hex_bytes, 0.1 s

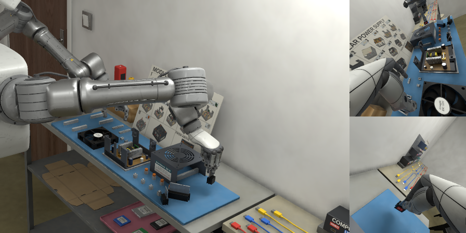R 196 810 1405, 10 99 -7, 80 -12 -58, 0, tips 18 45 134, 18 57 136, 7 47 71, -11 44 63. L -173 812 1783, 0 100 0, -99 0 15, 46, tips 12 -8 134, 16 -93 135, 7 -47 80, -11 -44 71. Base. Camera 922, 4 41 91, 100 -9 0

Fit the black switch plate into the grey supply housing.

7FC7FB74A8018097E3FFF7F38027F88008008008008008008008077F48008008008008008008F8800800800800800800800800800800800800800800800
